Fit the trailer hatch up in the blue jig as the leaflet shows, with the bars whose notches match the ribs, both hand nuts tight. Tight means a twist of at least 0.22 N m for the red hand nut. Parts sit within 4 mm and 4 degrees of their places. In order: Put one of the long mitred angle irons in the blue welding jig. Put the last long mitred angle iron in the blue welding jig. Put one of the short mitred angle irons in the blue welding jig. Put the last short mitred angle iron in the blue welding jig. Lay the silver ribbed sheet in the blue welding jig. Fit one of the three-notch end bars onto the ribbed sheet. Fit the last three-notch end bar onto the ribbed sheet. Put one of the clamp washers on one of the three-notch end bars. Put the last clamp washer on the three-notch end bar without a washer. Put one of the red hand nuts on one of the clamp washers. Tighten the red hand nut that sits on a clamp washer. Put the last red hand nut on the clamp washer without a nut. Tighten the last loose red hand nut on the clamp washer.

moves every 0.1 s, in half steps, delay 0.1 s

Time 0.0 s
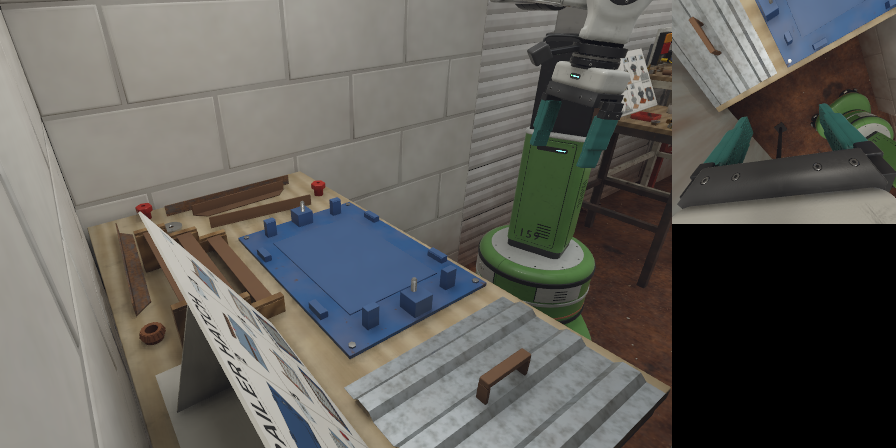C528 R590560415485599498472497596094e532491470

hold
B501499499
B505498497
B509496495
B514494492
B518493489
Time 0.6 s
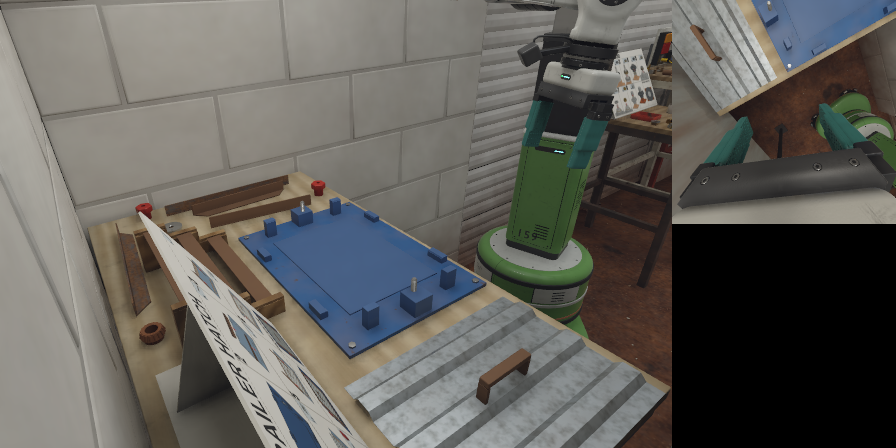C528 R584560415485599499474497596094e527491470

B522491486
B526489484
B529487482
R500500500 B532486480
B534485479
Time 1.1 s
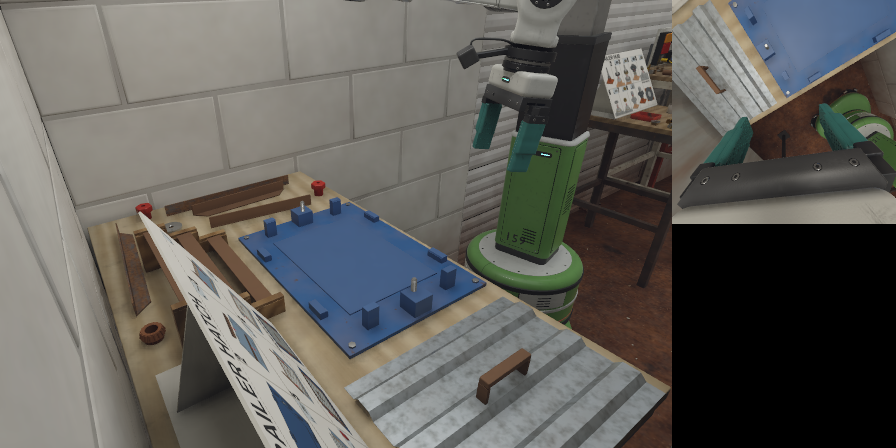C528 R559560414485599500480497598094e506491473

B536484478
B537484477
B537484477
B537483477
B537483477
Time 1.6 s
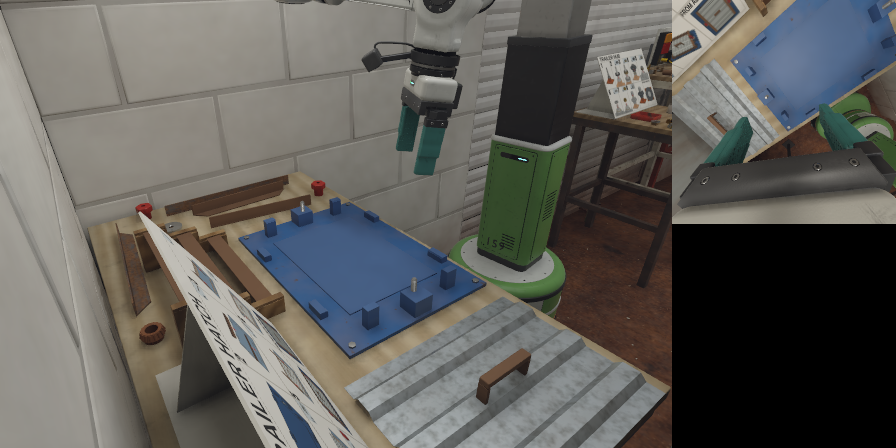C528 R525560415485599501489497599094e477491479

B536485478
B534486479
B531486481
B528487483
B525489484
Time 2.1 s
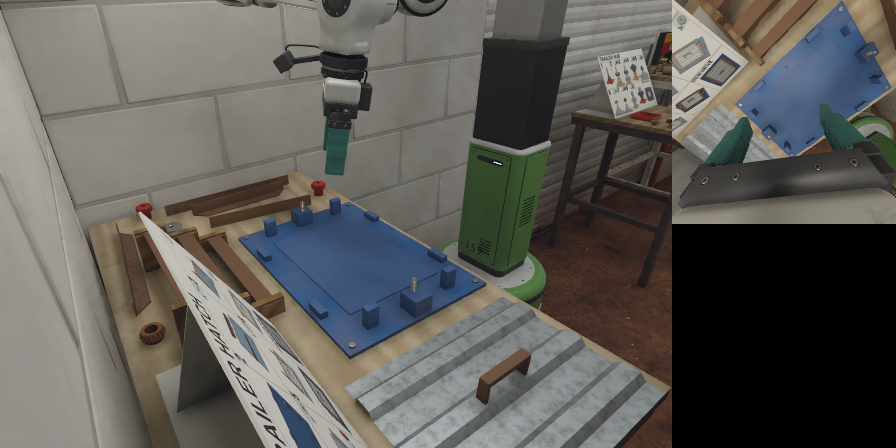C528 R494560419486599502496497600094e452491486

B522491487
B518493490
B513495492
B508497495
hold
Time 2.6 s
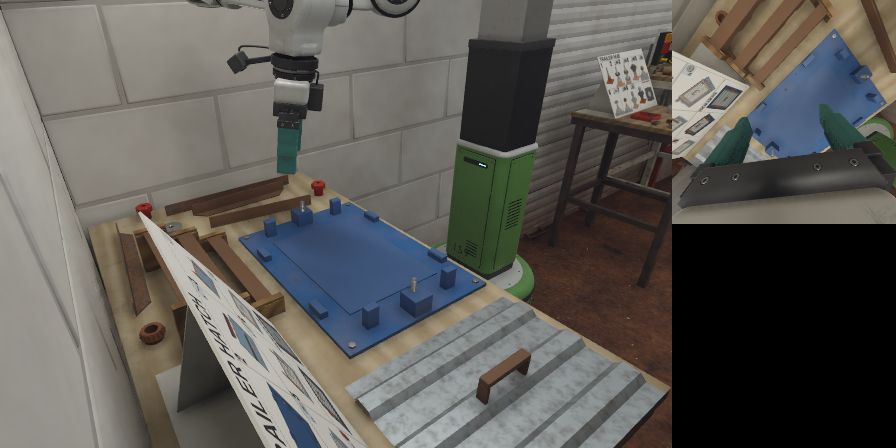C528 R480560421486599503500497600094e441491490

hold
hold
hold
hold
R500508500e500510500
R500524500e500526500
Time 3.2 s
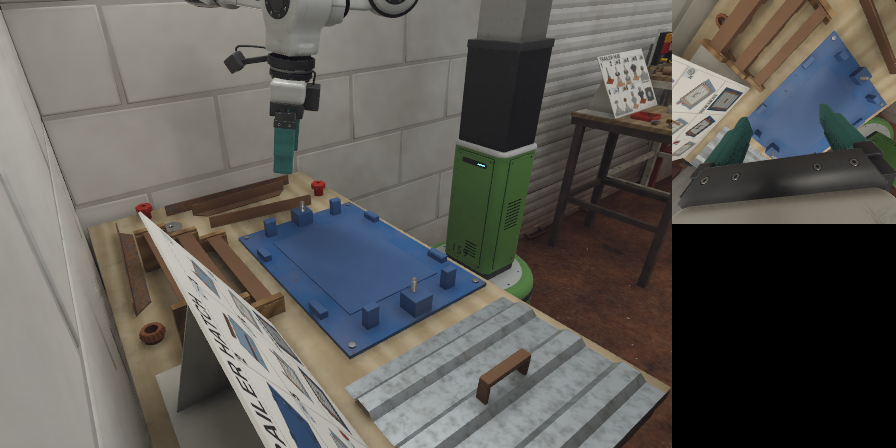C528 R480560421485599503500497600094e440491490

R500538500e500538500
R500538500e500540500
R500530500e500532500
R500516500
hold
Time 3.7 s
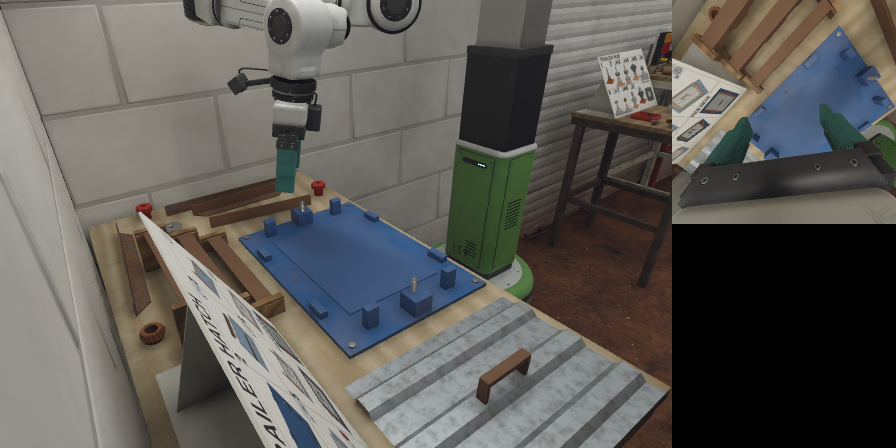C528 R480569421486599503500497600094e441500490

hold
hold
hold
R490502495500504496460
R475506488500510494460
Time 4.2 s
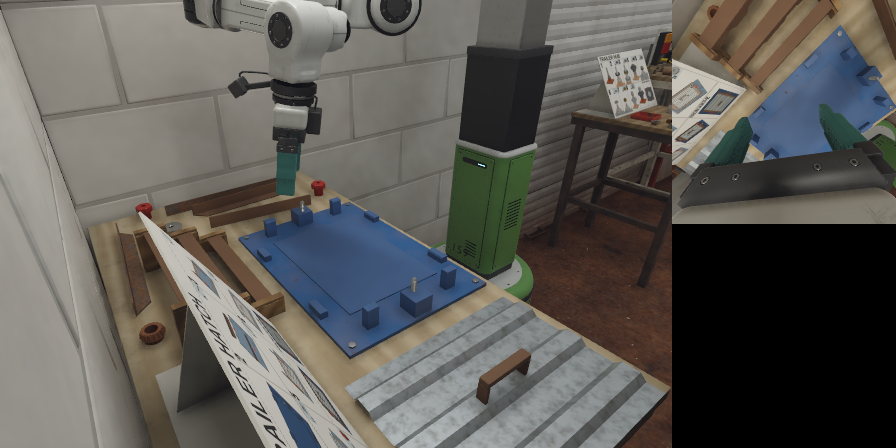C528 R480570420487599503501497600094e440500490

R451510481501518488460
R431516474499524482500
R417520475499528480500
R411520481497530480460e494524528
R409520486495532480460
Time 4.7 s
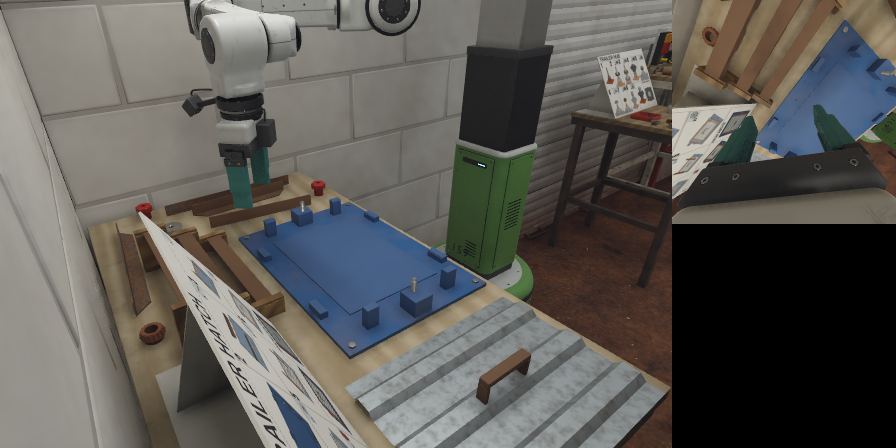C528 R461574415503600504523496597070e439507496

R404522492493530480460
R404524498491530481461
R404522504491530481500
R403522512491530483500e500528526
R403524518489532483500e500524526
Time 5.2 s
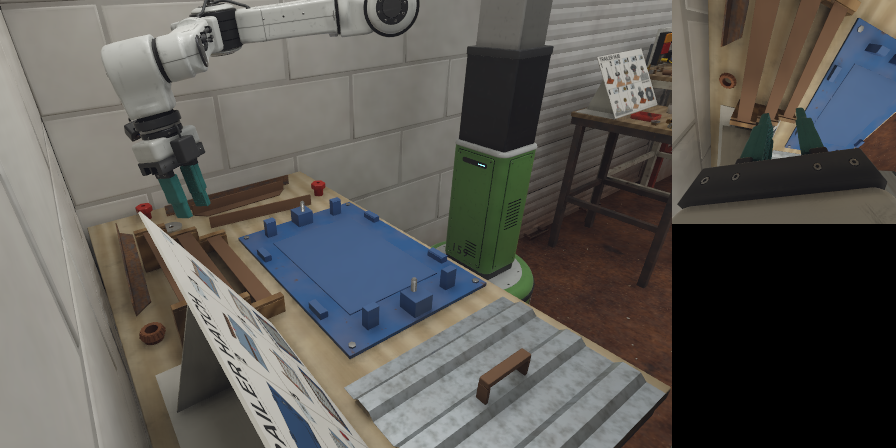C528 R435580415521597493549496587025e439516504

R404524524487532485500
R406526530487530487500
R406526536487530489500
R409526541487530489500e505526524
R413528547489530491500e505520522
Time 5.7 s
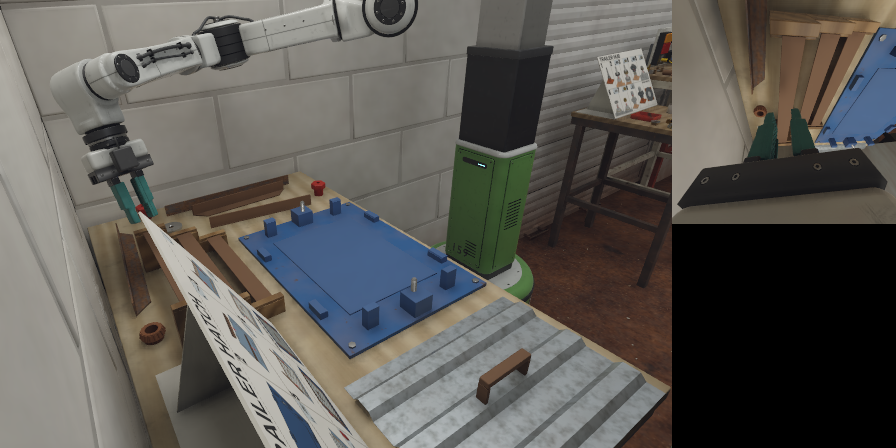C528 R409587424529592474571497570022e440524511

R415528553488530493500e507524524
R418530559488530495500e507526524
R426536558488528495500e509528521
R447546543490520497500e506526506
R470558524494512500500
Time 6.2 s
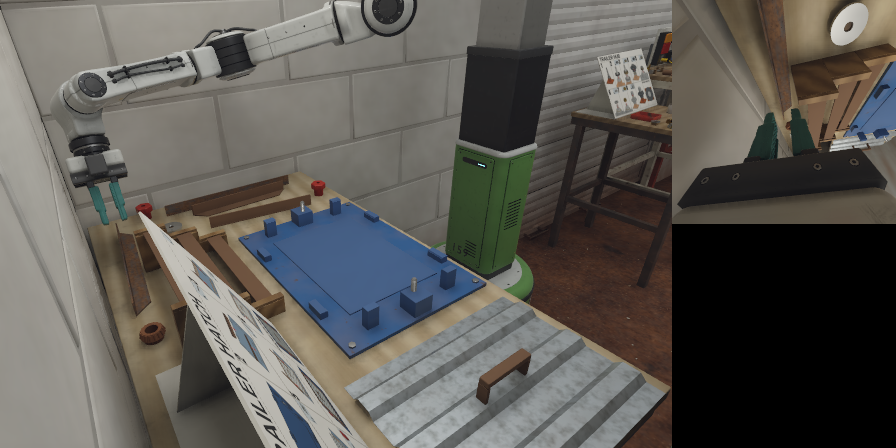C528 R390597438526587457586499551022e442531515

R487558509
R498554504
R500540500
R500526500
R500512500
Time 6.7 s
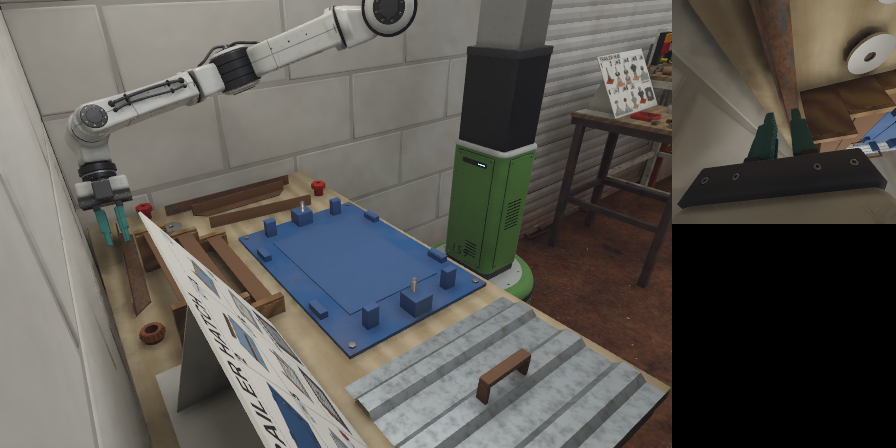C528 R388610440524586456587500549022e444537511

hold
hold
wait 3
R500504498
R500510496
R500520496502500498500
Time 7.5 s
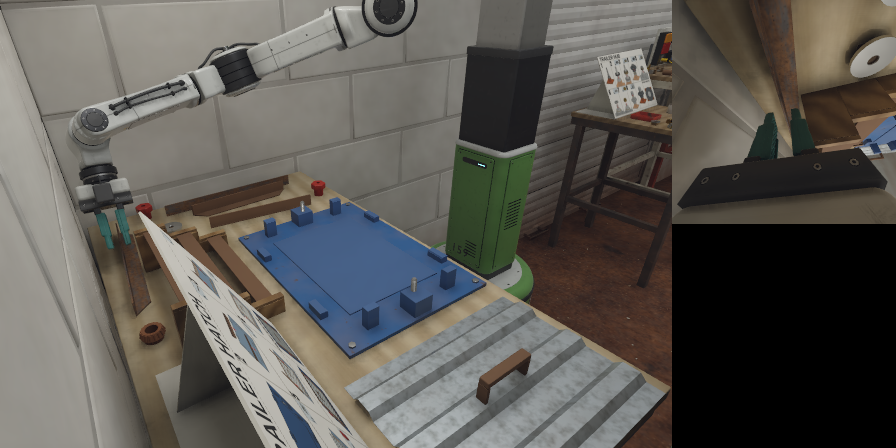C528 R388611439524587456587500549022e444538510

R500528498
R502532498
R500530500
R500524498
R500516500
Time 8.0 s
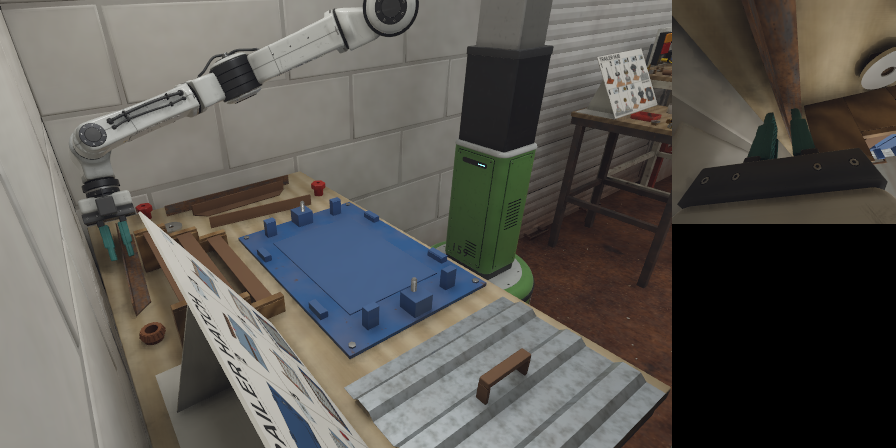C528 R388618439525587457587499549022e445541504

R500506500
hold
R500500500
R500500502500500500478
hold
R500498500
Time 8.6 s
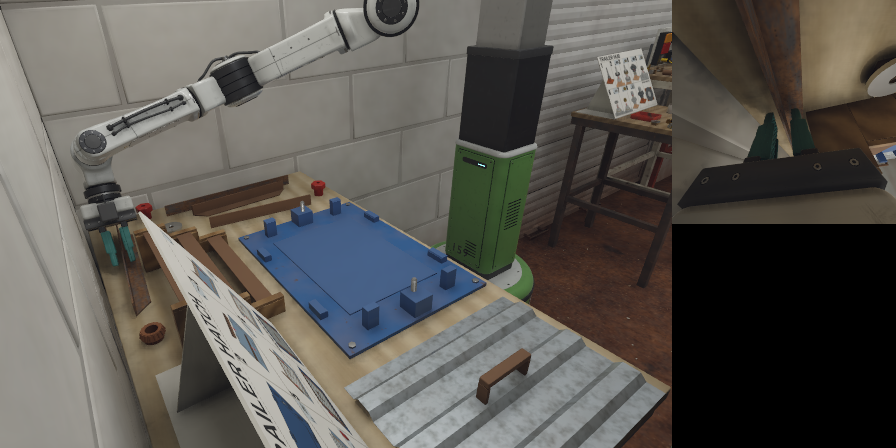C528 R388620439525587457587499549021e445542503

hold
hold
hold
hold
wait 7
R500490500
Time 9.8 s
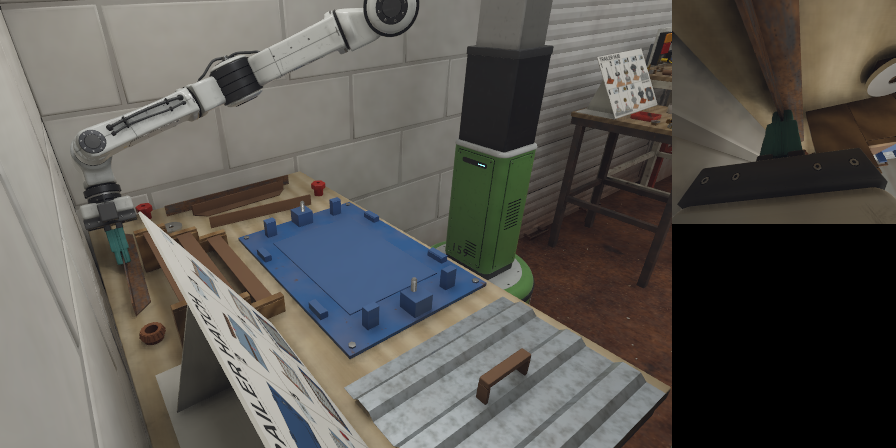C528 R388620439525587457587499549003e445541503

R500478502
R500462502e492480528
R500452500e492474530
R500456500e493480522
R500468500e495486512
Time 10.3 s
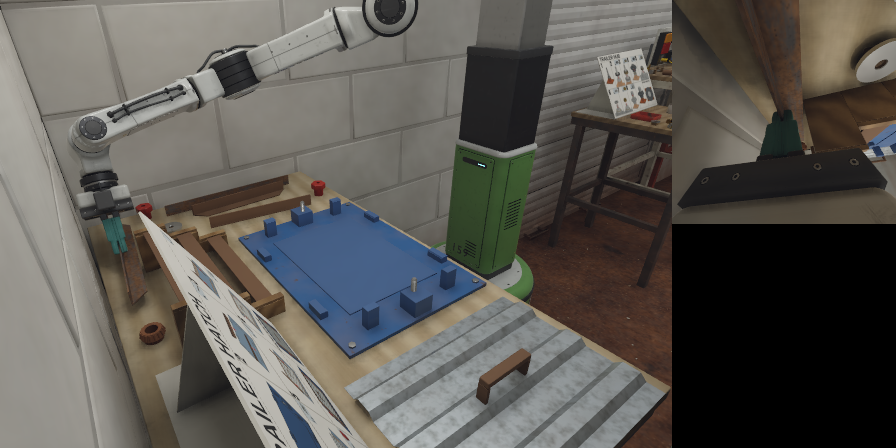C528 R388612439524587457587499549003e444537509

R500484502
R500492500
hold
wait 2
R500488502
R500474502
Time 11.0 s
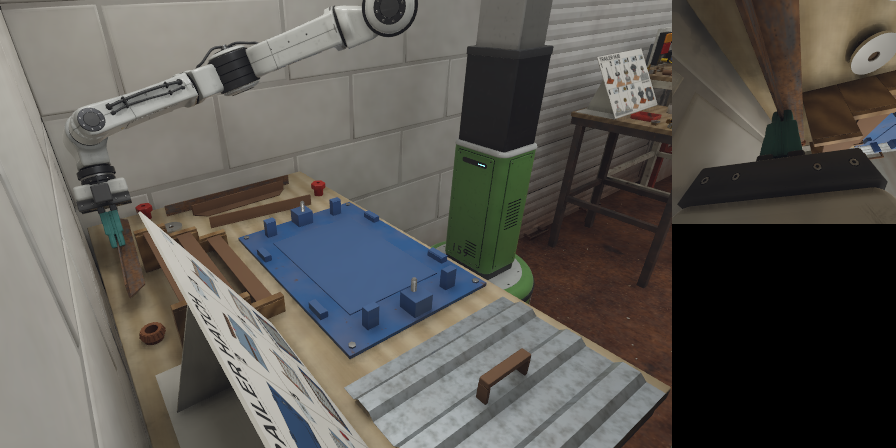C528 R388609439525587457587499549003e443536510

R500456500
R504438498
R520420497e493466546
R538410494498498500500e495462558
R565420490498496500500e498468562
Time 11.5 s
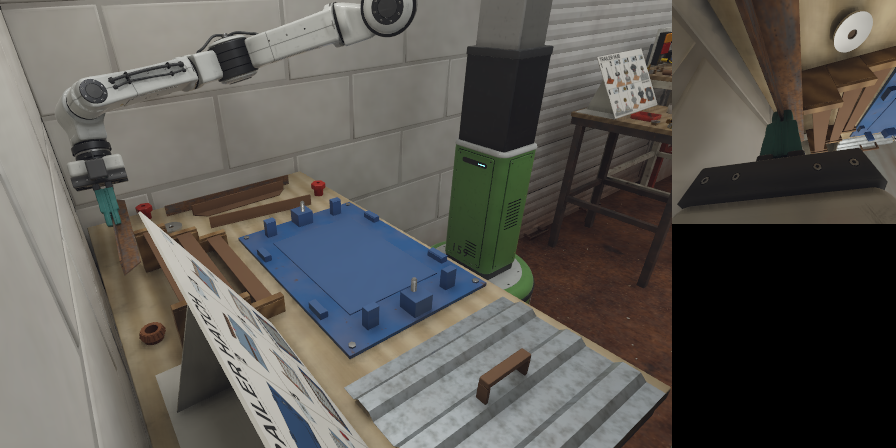C528 R393590438524587457587500549003e442529520

R587436485498494498500e504480560
R601454482500494498500e509490555
R605464482500494500500e509494545
R609476481498494500500e508498535
R609486481498494498500e508502529
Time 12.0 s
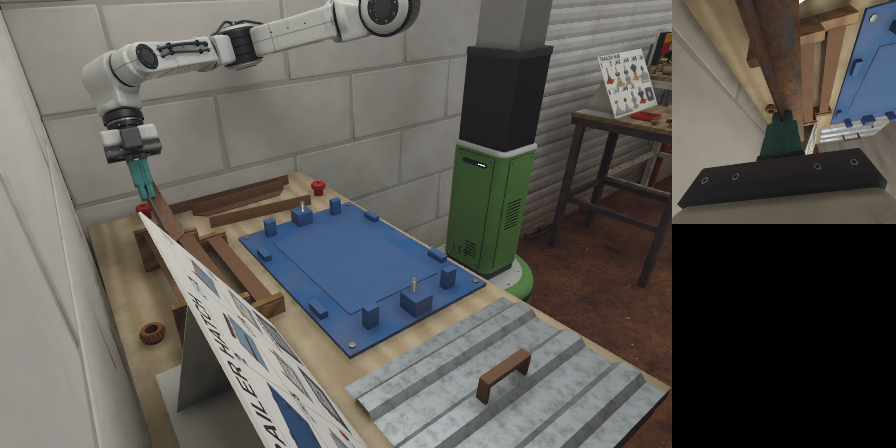C528 R418581433526587458585500553003e444526534

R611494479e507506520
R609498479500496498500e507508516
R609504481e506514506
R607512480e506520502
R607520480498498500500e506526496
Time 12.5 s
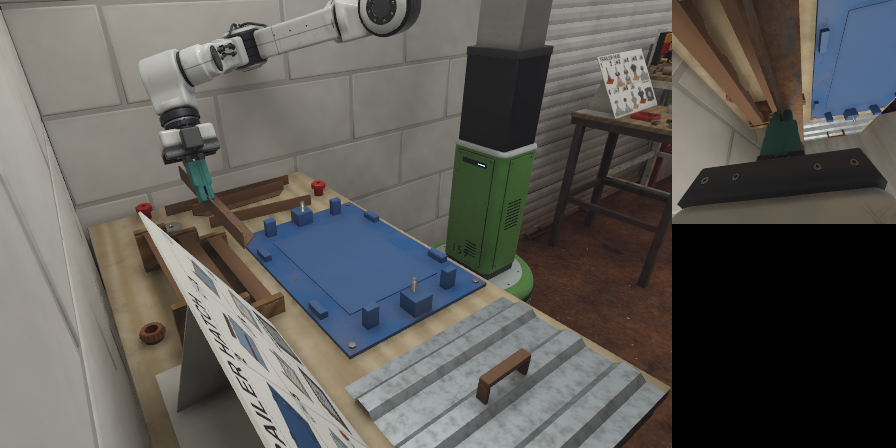C528 R447582427527587459584500555003e446529537

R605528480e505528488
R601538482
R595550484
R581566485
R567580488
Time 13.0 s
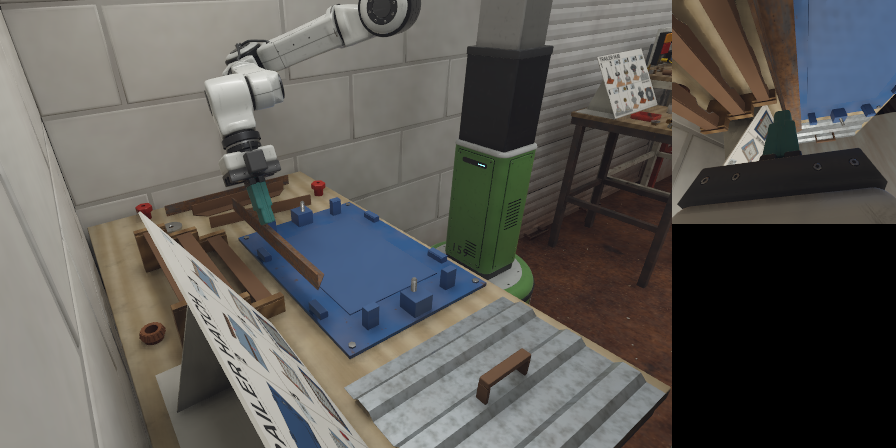C528 R473595422527587458583500555000e449541533

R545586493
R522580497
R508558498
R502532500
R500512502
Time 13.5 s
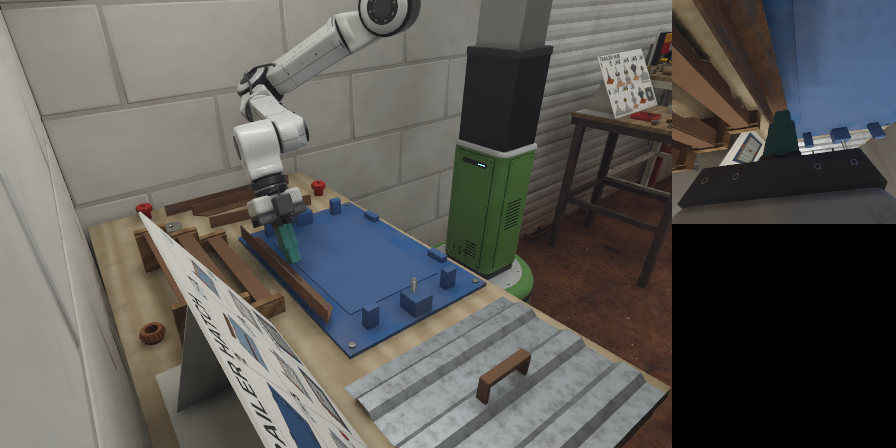C528 R479612421528586458583500555000e454553531

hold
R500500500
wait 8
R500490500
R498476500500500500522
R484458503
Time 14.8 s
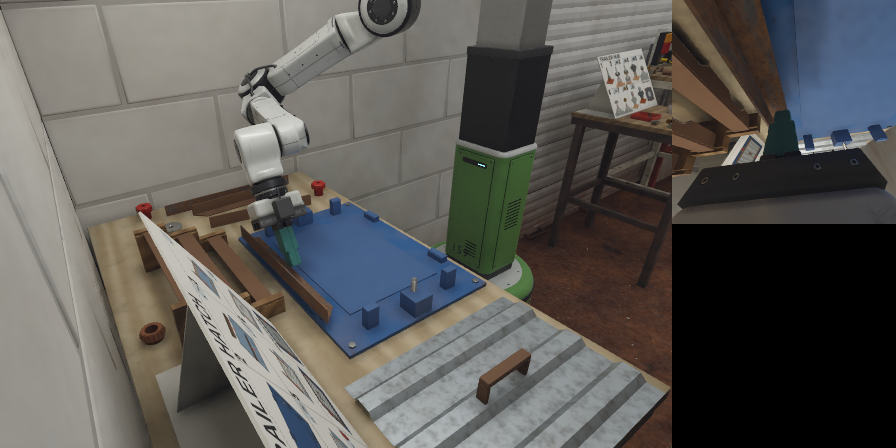C528 R479610421528586458583500555000e454552531

R468448506
R464468506e484464507
R470494504
R484506503
R494502502500500502500
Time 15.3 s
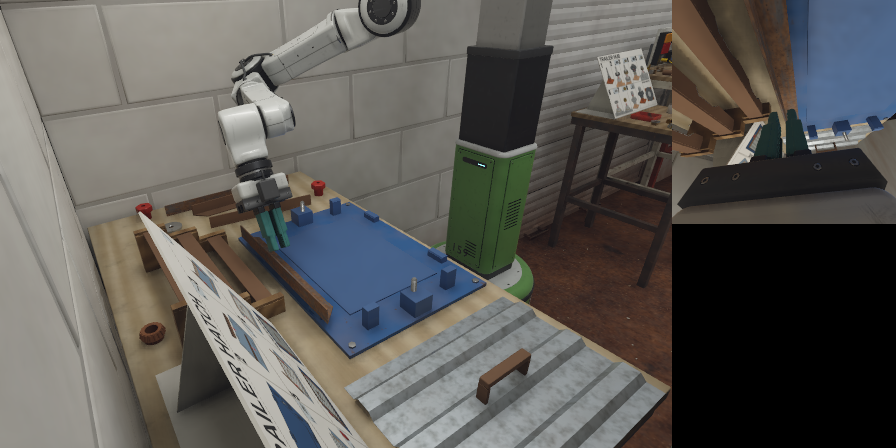C528 R472604422528586458583500555021e451546532

R500500500
hold
hold
hold
R500504500
R500512500
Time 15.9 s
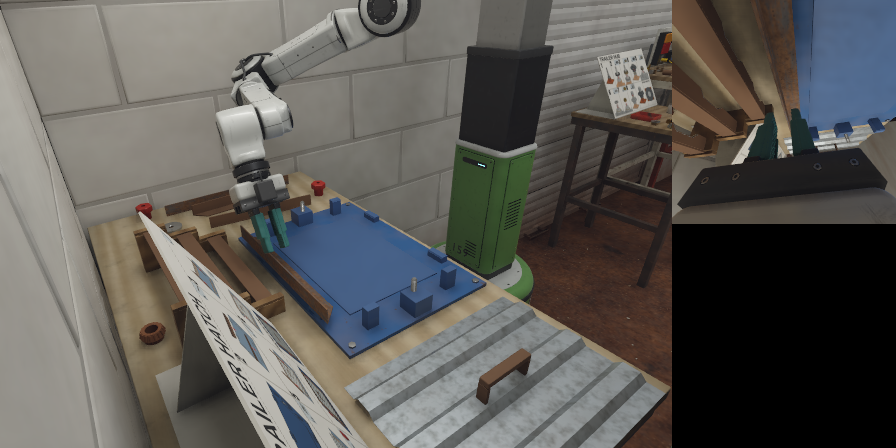C528 R472605422527587458583501555022e451546532

R500522500502500500500
R500530500
R500534500
R500532500
R500524500
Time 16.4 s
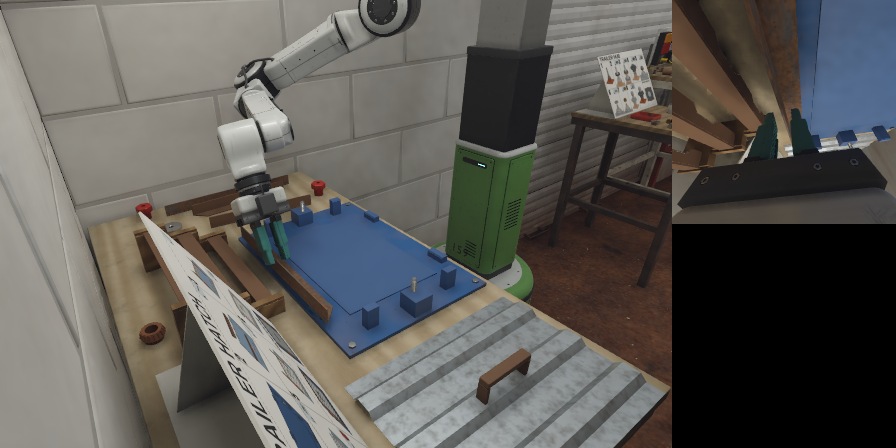C528 R472612422527587459583500555022e452550532

R500516500
hold
hold
R500500500500500500478
hold
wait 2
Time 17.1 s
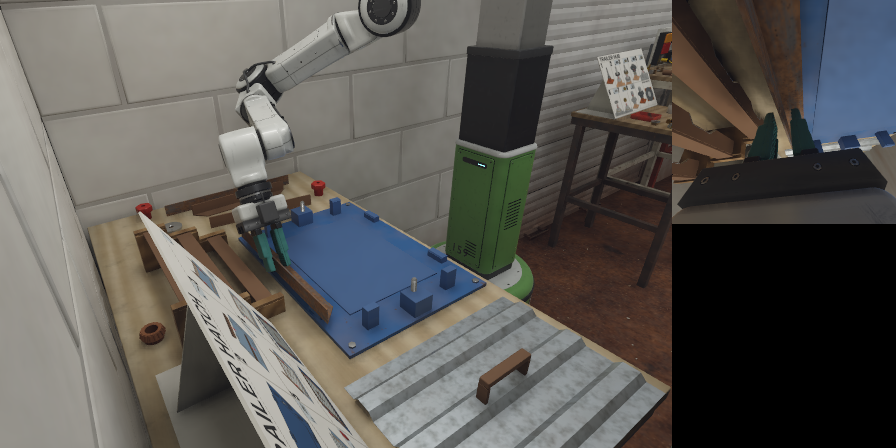C528 R472615422527587459583500555021e453551531

hold
hold
hold
hold
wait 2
R500492500
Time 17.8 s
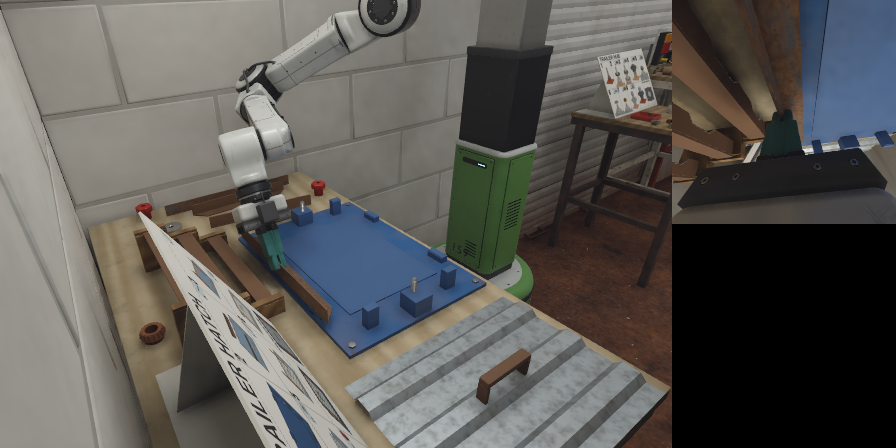C528 R472615422527587459583500556003e453551531

R500488500
R500482500
R502482500
R500486502
hold
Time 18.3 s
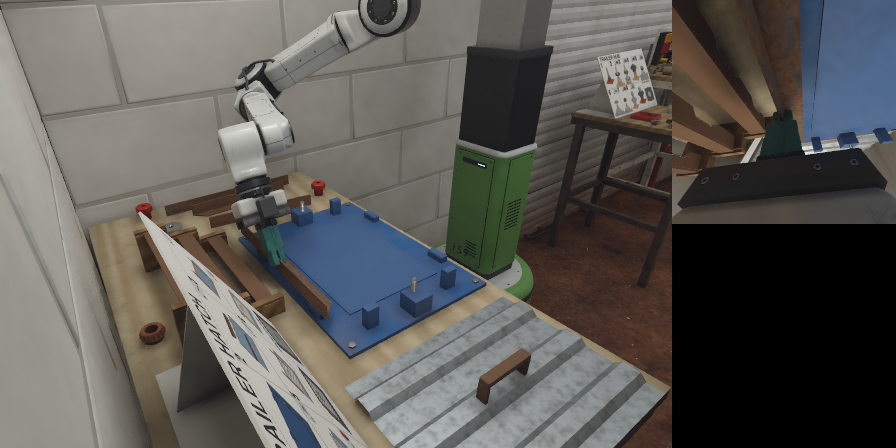C528 R472612422527587459583500555003e452549532

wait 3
R502496500
R504496500
R508498498
R510498499
R510498499
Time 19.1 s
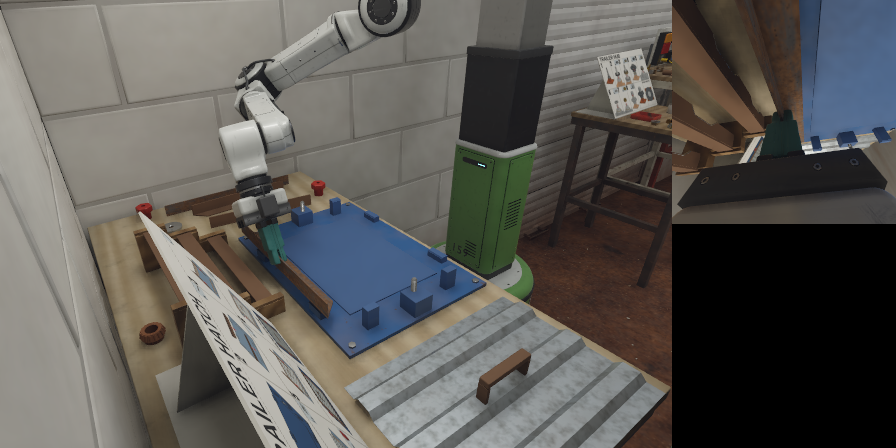C528 R473612422527587459583500555003e453550531

R510498501
R512498501
R512498501
R512498499
R512498499
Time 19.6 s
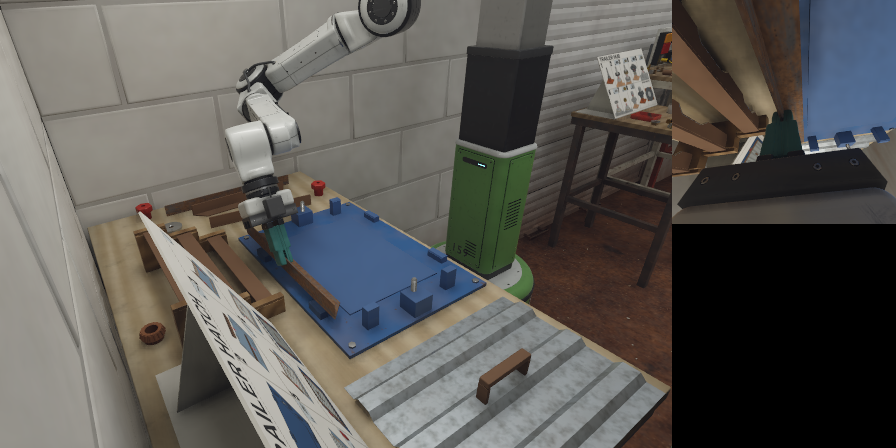C528 R476612422527587459583500555003e453551531

R510498499
R510498501502500498500
R512498499
R510500499
R508508500
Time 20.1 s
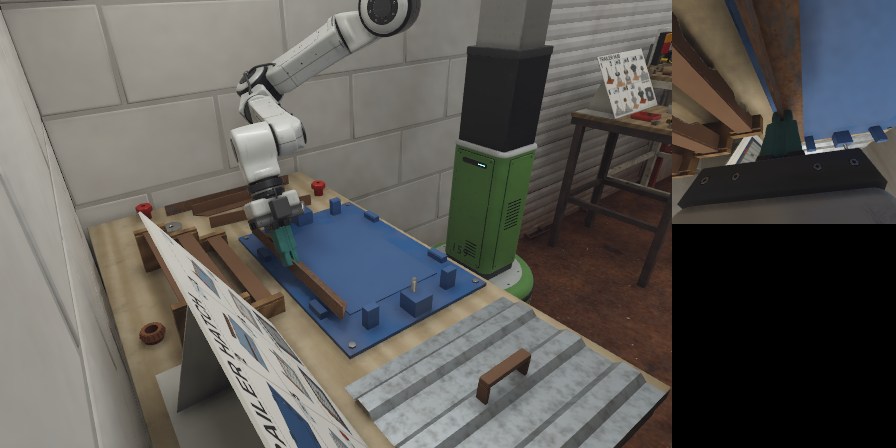C528 R479613421527587460583499555003e453552530

R504514500
R500516498
R498512498
R498510498
R498508500
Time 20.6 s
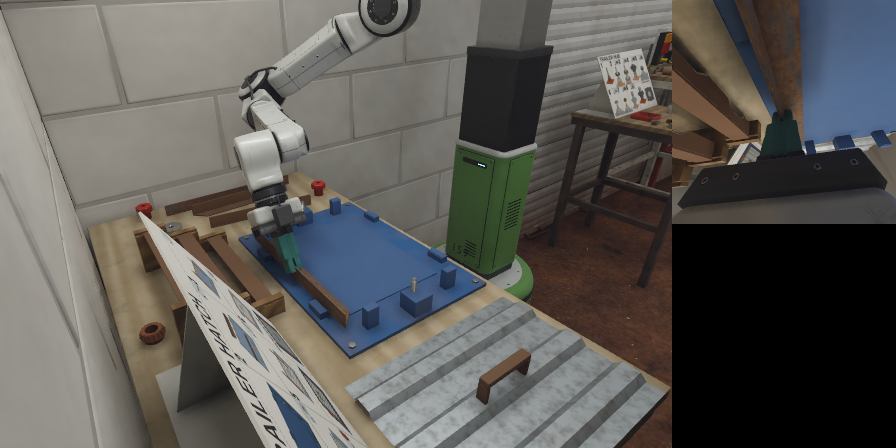C528 R479617421527587460583499555003e455555529

R498506500
hold
R500498500
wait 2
R500500500500500502514
R500500500500500502511
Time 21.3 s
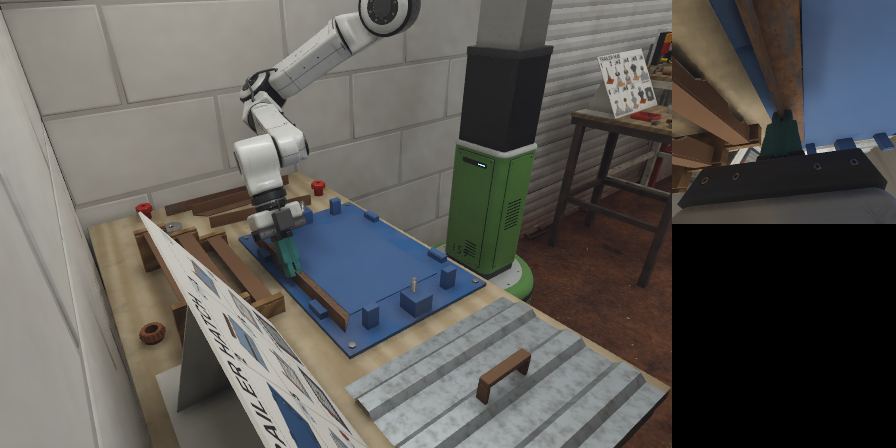C528 R479618421528587460583499555003e455555529

hold
hold
hold
hold
hold
hold
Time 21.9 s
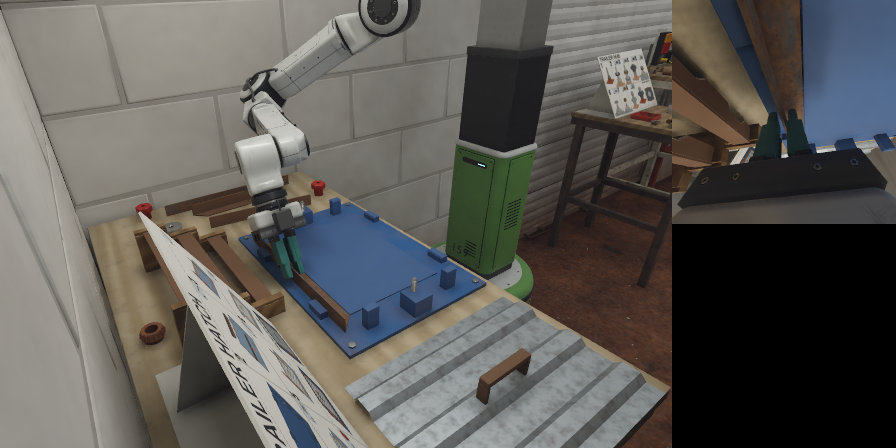C528 R479618421527587460583500555014e455555529

R500490500
R500476500
R500456500e484472501
R500446500
R500452500
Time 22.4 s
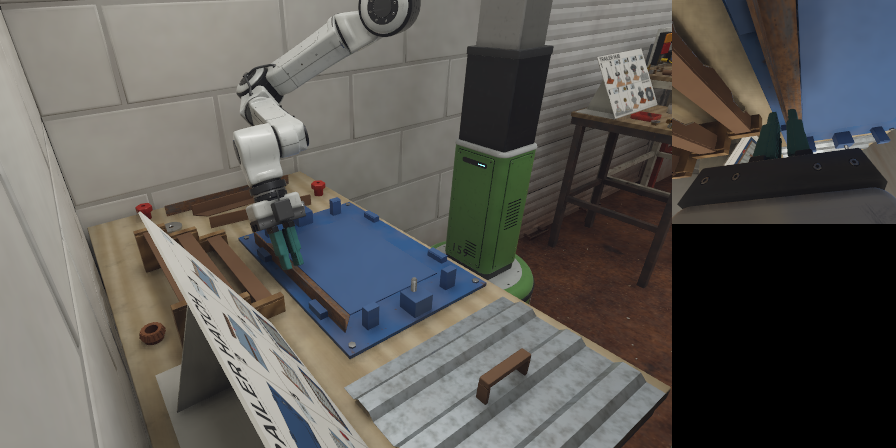C528 R479610421527587459583500555014e452551529

R502468500
R502484500
hold
hold
hold
B498501500
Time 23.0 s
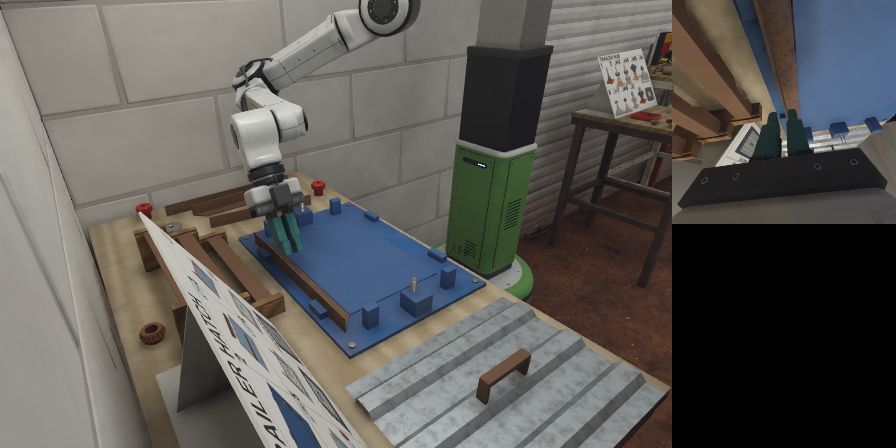C528 R479606421527587460583500555014e451549529

B490502500
B479505500
B469508501
B461510501
B453512501
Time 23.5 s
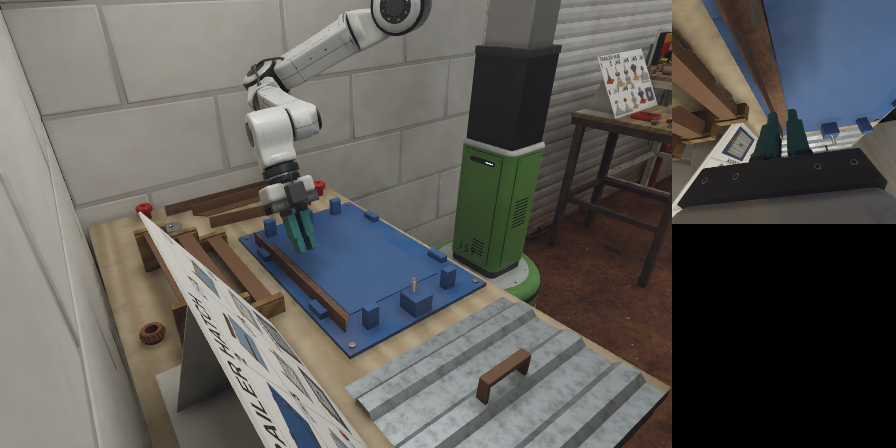C528 R492606425527587460583500556014e465549533

B445514502
B440515502
B438516502
B437516502
B438516501
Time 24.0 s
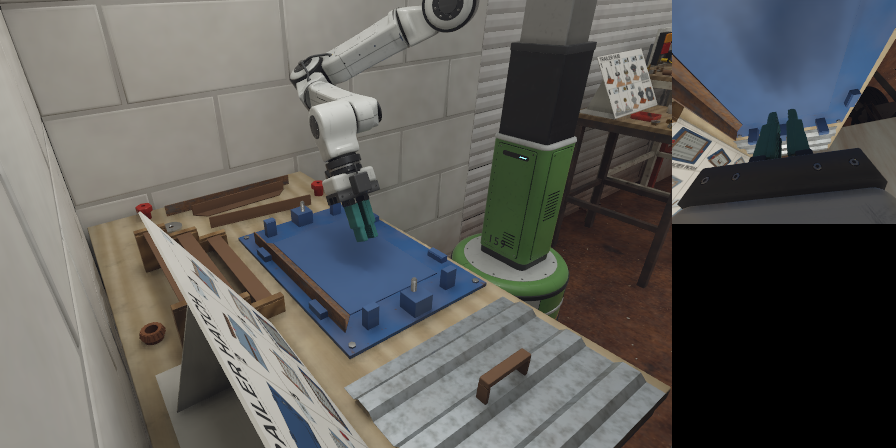C528 R522606434527587460583500556014e497549543

B442515501
B447513502
B454512502
B462510501
B472507501
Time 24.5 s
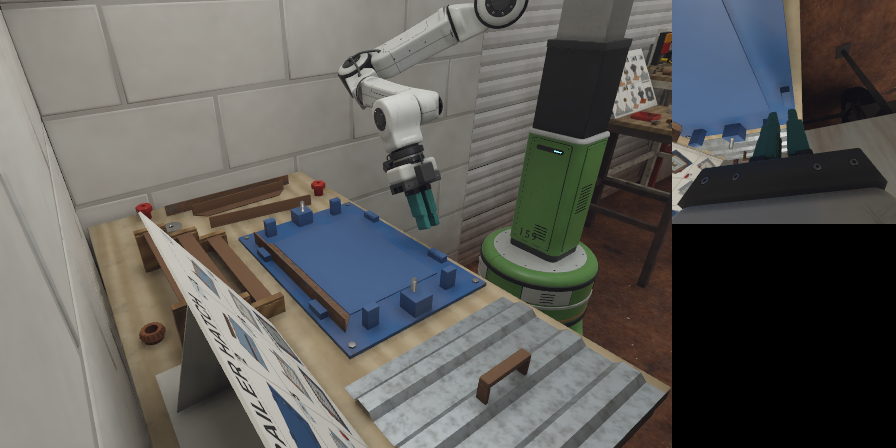C528 R551606443527587460583500556014e523549552

B483504500
hold
hold
hold
hold
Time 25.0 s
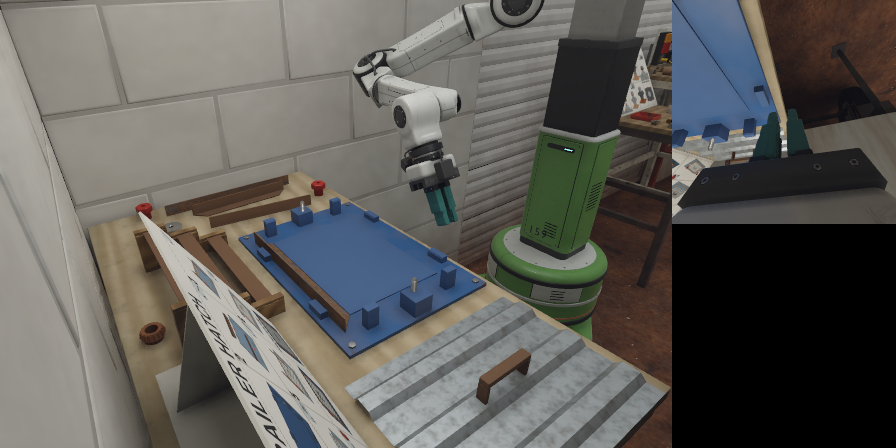C528 R557606445527587460583500556014e528549553

R492488506
R479476513500502500508
R454466527500512500500
R429464540500522500500
R413468549500530500500
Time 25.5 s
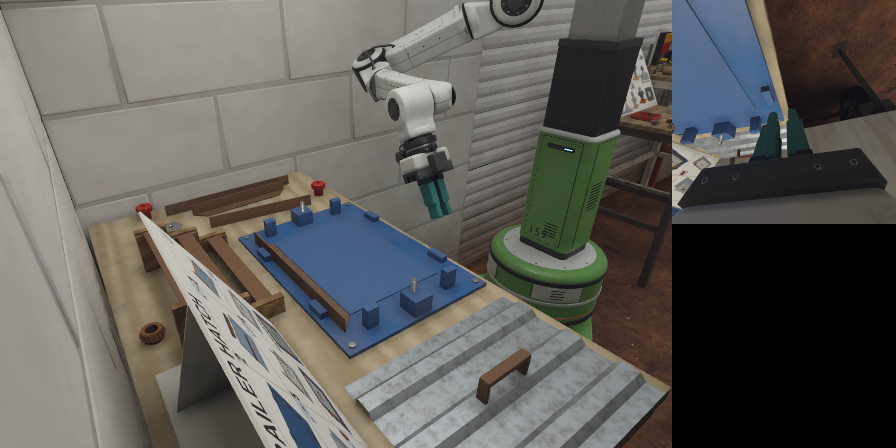C528 R547600451524587458587500549022e528544561

R405476550500534500500
R403484554500534500500
R403486554500534500500e521482557
R403488554500536500500e521484551
R400490556500536500500e521490545
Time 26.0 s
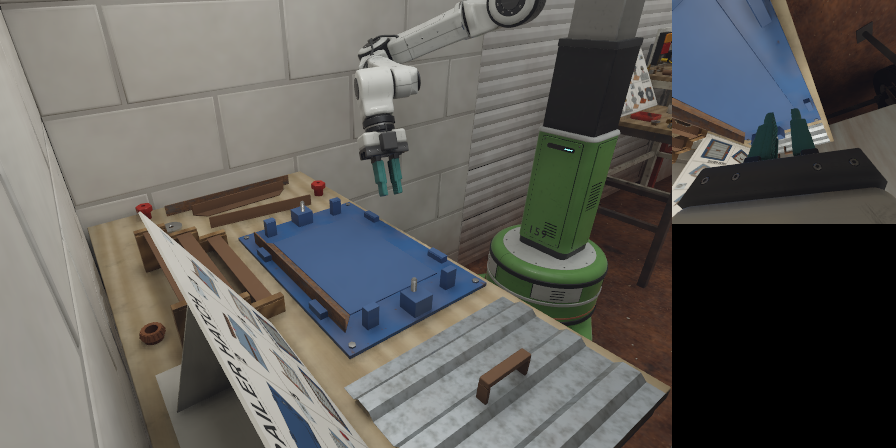C528 R524595464511587453597500522022e533540577

R400492556500536500500e522494539
R400494556500536500500e518494531
R400496556500536500500e516494527
R400498556500536500500e513498521
R402498556500536502500e509498515
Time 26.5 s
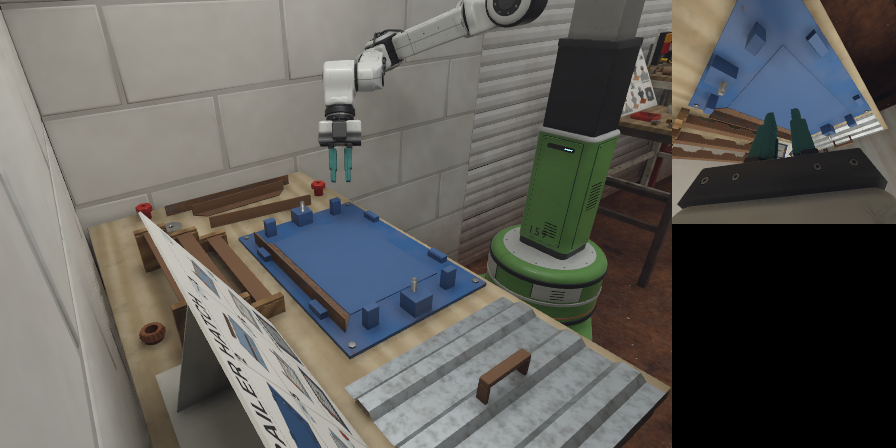C528 R497594479495587451599499489022e538538585

R402500556500536502500e507498510
R400502558500536502500e504500504
R400502558500536500500e500502500
R402504558500536500500e496500496
R402504558500536502500e493500490
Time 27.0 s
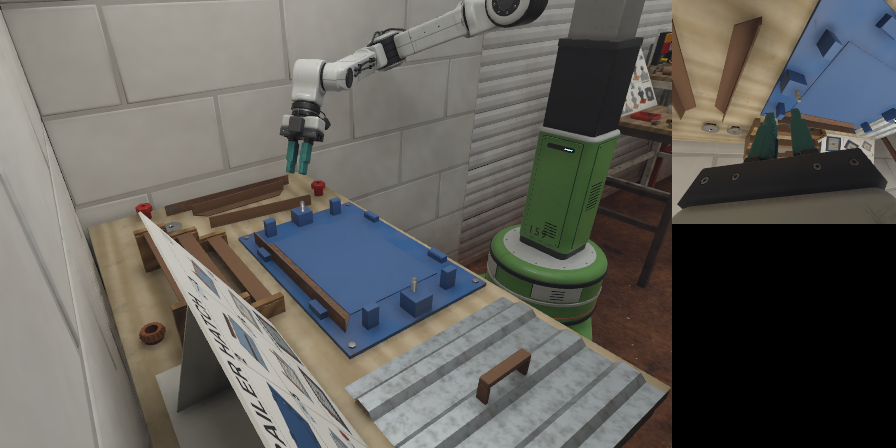C528 R468594497478587456589499454022e538538586

R402508558500536502500e491500485
R402510558500536502500e485502479
R402512558500536502500e482502473
R404516558500536500500e480502467
R406522556500534500500e476502459
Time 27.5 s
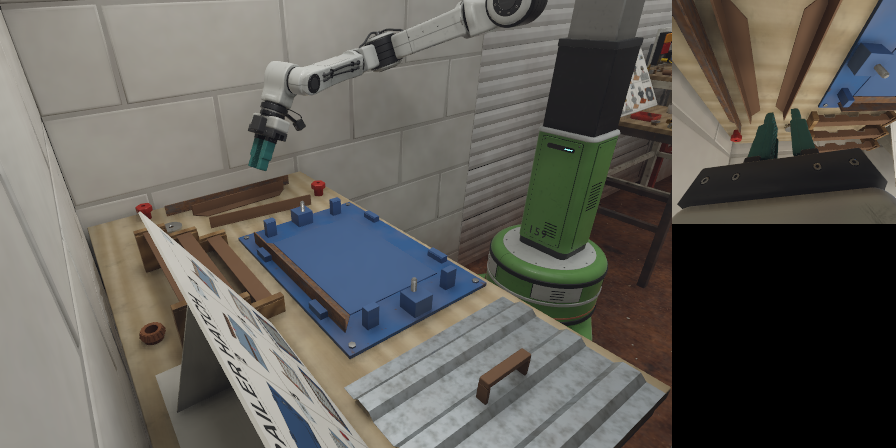C528 R444597511465587465571500429022e534538580

R411530555500532502500e473504452
R423542545500524502500
R444552535502516502500
R471546518
R490528505
